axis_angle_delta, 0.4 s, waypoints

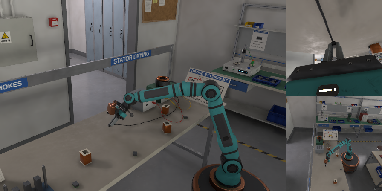R 653 667 57, 12 61 -78, -98 19 0, 12. Base. Camera -643 1427 949, 72 -57 -40, -60 -80 6

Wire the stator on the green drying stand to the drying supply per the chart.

position: -1.5 -14.4 5.6; rotation: 0.02 -0.02 -1.00 19.6; gripper: 0.0
base: 0.0 0.0 0.0
